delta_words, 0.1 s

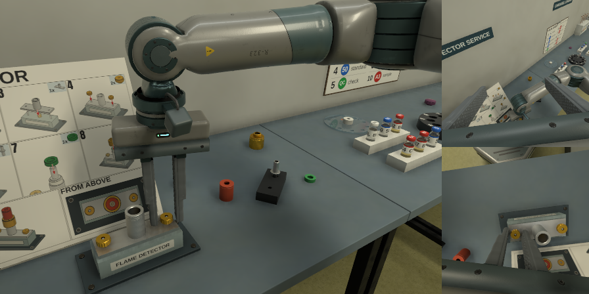R -78 339 416, 0 100 0, -96 0 -27, 29. L -97 -188 319, 13 55 82, 99 -6 -12, 128. Camera 402, 1 46 89, 100 -3 0

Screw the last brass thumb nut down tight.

R right 0 ccw 16 close 29 L right 0 tipaway 0
